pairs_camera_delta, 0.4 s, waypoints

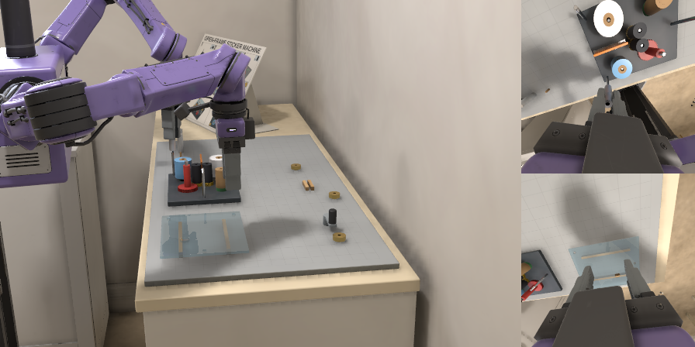R -55 8 1330, 2 95 32, 12 32 -94, 58. L -216 -97 1688, 0 96 28, -39 26 -88, 15. Base. Camera 574, -2 -95 -32

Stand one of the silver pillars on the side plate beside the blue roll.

R: position x=+0 y=+0 z=+1 rotation rx=+0.0 ry=+0.0 rz=+0.0 | L: position x=+0 y=+7 z=+4 rotation rx=+0.6 ry=+0.2 rz=-0.4 grip=-6 | base forward=+0 left=+0 turn_left=+0.0
